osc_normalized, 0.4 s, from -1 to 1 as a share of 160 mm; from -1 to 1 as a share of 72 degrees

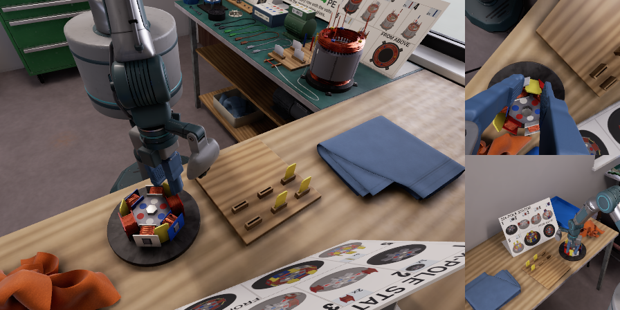R 598 33 873, 9 7 -99, 76 65 11, 34. Camera 994 7 1358, -65 26 -71, 34 94 3

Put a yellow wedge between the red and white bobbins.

[0.019, 0.030, 0.161, 0.000, 0.001, 0.007, 0.25]
